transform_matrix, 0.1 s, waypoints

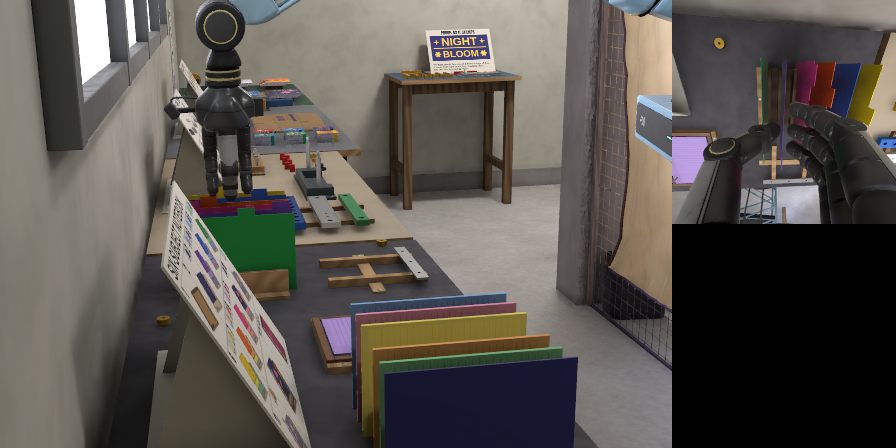R 911 106 200, 1 -8 -100, 25 -97 8, 8, tips 0 -17 176, 30 15 178, 0 14 178, -30 14 178. Camera 561 1594 526, 11 -96 -26, -99 -10 -2
matrix: 0.969 0.247 0.012 0.911 0.247 -0.966 -0.076 0.106 -0.008 0.077 -0.997 0.200; gripper: 0.008; thumb: 0.000 -0.017 0.176; index: 0.030 0.015 0.178; middle: 0.000 0.014 0.178; ring: -0.030 0.014 0.178

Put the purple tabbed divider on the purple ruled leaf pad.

matrix: 0.968 0.249 0.019 0.918 0.250 -0.965 -0.081 0.107 -0.002 0.083 -0.997 0.189; thumb: 0.000 -0.016 0.176; middle: 0.000 0.013 0.177
